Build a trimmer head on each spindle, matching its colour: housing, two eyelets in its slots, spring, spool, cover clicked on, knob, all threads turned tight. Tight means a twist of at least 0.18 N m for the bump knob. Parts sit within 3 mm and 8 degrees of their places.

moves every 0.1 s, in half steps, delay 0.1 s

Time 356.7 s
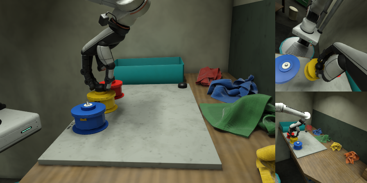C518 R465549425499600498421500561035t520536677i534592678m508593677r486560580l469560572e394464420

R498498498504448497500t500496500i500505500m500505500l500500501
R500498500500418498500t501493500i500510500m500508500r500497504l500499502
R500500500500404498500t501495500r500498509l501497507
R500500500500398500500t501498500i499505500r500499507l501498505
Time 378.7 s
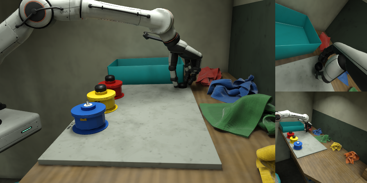C518 R546565477501600500583499555050t521531676i534602678m509602678r486557594l469555585e419489437

Rt500504500i500496500m500496500
R498500498t500504500i500496500m500496500
Rt500504500i500496500m500496500
Rt500504500i500496500m500496500
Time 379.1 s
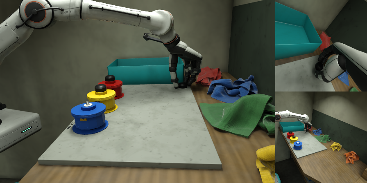C518 R546566477501600500583499555043t521533676i534597678m509597678r486557594l469555585e419489437

Rt500505500i500496500m500496500
Rt500506500i500496500m500495500
Rt500506500i500496500m500495500
Rt500507499i500495500m500499500
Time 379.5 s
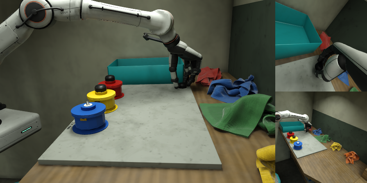C518 R546565477500600500583500555036t521535677i534592678m509592678r486557594l469555585e419489437

Rt500502499i500495500m500501500
R498500500t500507499i500499500m500498500
R495488497t501512498i499498499m499495499r500500497l501501498
R491476493502498500500t501517497i499496498m499493498r500500496l501501496
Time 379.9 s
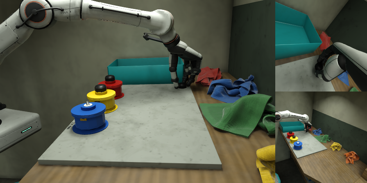C518 R546565477500600500583500555034t521535677i534589678m509592678r486557594l469555585e419489437

R478464477502494500500i499494498r500500496
R462462461500490500500i499492498m500492497r500500496l501501496
R447462447500486500500r500500496l501501496
R438466441500482500500r500501496
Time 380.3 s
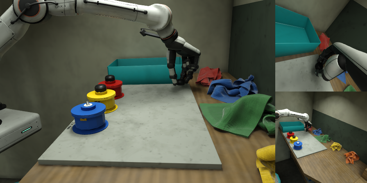C518 R541560472501600500581499559031t521538677i534590678m509591678r486557589l470556580e415483434

R433470435500480502500r500501496l500501497
R433474433500480502500r500501496l500501497
R435478435500482502500
R433480435501482504500t501515496r499501496l500501497
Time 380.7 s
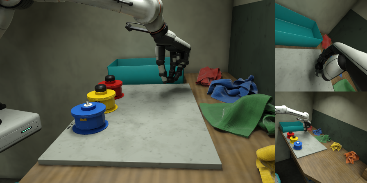C518 R528554459502600501572498569031t521538677i534590678m509591678r486558584l470558576e405472427

R431480434499480504500
R433480433498480502500
R433482431500480502500r500502499l500501499
R433484433501480504500
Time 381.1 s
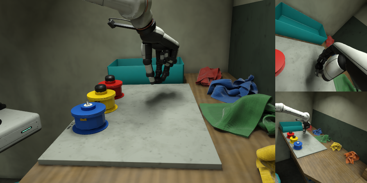C518 R514550445502600500561498579031t521538677i534590678m509591678r486558580l469559573e395465421

R431486434499480504500
R433486433499480504500r499502499
R431486432499480504500
R433486433499480504500
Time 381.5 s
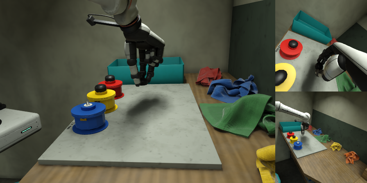C518 R499547431502600501549498587031t521538677i534590678m509591678r486560580l469560572e387460417

R433488433501480504500
R433490431501480504500
R431490432499480504500
R431490432499480504500
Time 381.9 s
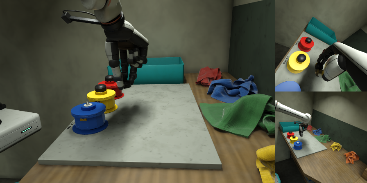C518 R485545416502600501535498593031t521538677i534590678m509591678r485561579l469560572e381458413

R431494432499480504500
R435496433499482504500
R440498440499484504500
R448500449499484504500
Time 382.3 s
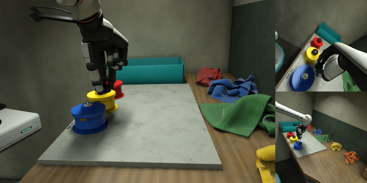C518 R470543402502600501522499598031t521538677i534590678m509591678r485561579l469560572e376457411

R462504461499488504500
R476506473499492504500
R486506486
R493502495
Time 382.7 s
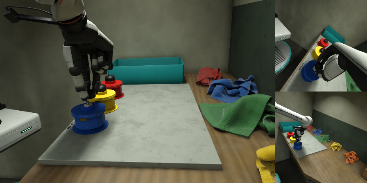C518 R462544393502600501513499599031t521538677i534590678m509591678r485561579l469560572e375456409

hold
R498500498
hold
hold
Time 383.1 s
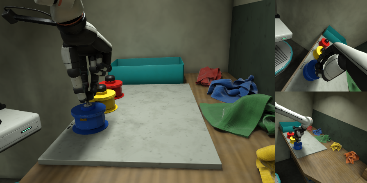C518 R461545392500600500512500599031t521538677i534590678m509591678r485561579l469560572e375457408

hold
hold
hold
R498500502
Rt502514497m500492497
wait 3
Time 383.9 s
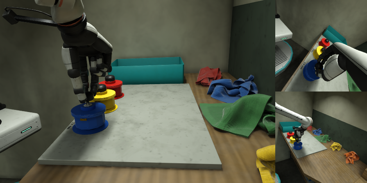C518 R461545392500600500512500599031t522538677i534590678m509591678r485561579l469560572e375457408

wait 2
R500500498
R500504498
R498506498
R498508498
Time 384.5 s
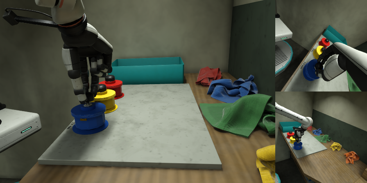C518 R461546392500600500512500599031t522538677i534590678m509591678r485561579l469560572e376457408

R498506498
R498504500
hold
R498500500
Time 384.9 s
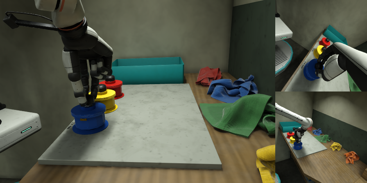C518 R461547392500600500512500599031t522538677i534590678m509591678r485561579l469560572e376457408

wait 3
R498500498t501516497i498491498m500491497
R498502500500506500500i498491497
R498502500500542500500
R498500500500582500500
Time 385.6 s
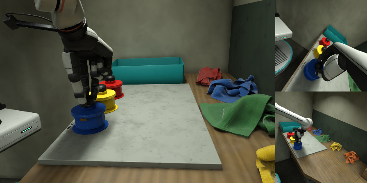C518 R461548392500600500514500599031t522538677i534590678m510591678r485561579l469560572e376457408

R498500500500596498500
R498498500500594498500
R498498498499584496500
R496500499497574496500
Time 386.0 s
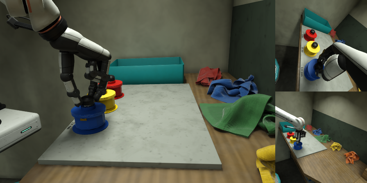C518 R461548392499600501571500570031t521537677i534589678m510590678r485561579l469560572e359452417

R496500501497566496500
R498500500498562498500
R498500500498556498500
R496500501498544498500
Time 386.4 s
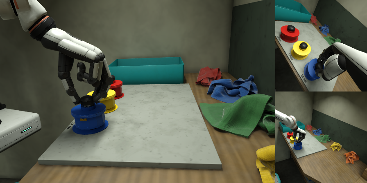C518 R462548392500600501598500519031t521538677i534590678m510591678r485561579l469560572e343451426

R496500501498538498500
R498500500498538498500
R498500500500538500500
R496500501500538500500
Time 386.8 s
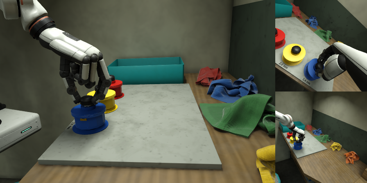C518 R462548392501600500600499492031t521538677i534590678m510591678r485561579l469560572e338451428

R496500501498536500500
R498500500498536500500
R498500500498536500500m499490496
R496500501498538500500
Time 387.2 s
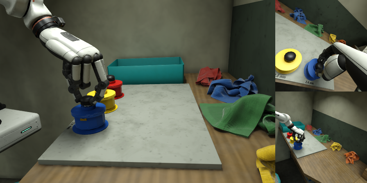C518 R462548392501600501594500465031t521538677i534590678m510591678r485561579l469560572e335452428

R498500500498538500500
R498500500498538500500
R498500500498546502500
R498500500500556502500
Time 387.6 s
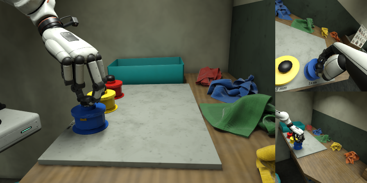C518 R462548392501600501580499440031t521538677i534590678m509591678r485561579l469560572e335451427

R498500500498564500500
R498500500498570500500
R498500500498582502500
R498500500498592502500
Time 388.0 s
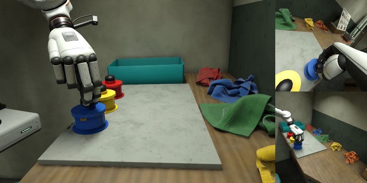C518 R462548392502600501543500410031t521538677i534590678m509591678r485561579l469560572e344451424

R498500500499602504500
R498500500501604504500
R498500500501610504500
R498500500500612502500
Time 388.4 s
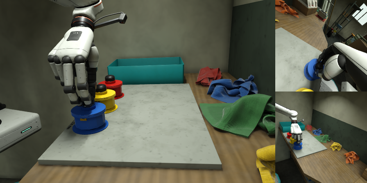C518 R462548392502600500471500404031t522538677i534590678m509591678r485561579l469560572e367453424

R498500500500612502500
R498500500502612502500
R498500500504612501500
R498500500504612501500
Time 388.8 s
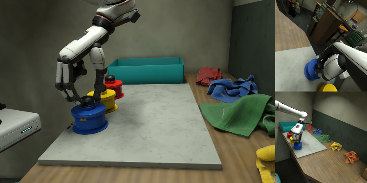C518 R461548391501600499409501459031t521538677i534590678m509591678r485561579l469560572e388461421

R498500500502608502500
R498500502502604502500t501514497i498492498m500491496
R498500500504598499500t501506498i499496499m500496498
R498498500504594497500t500499500i500501500m500501500
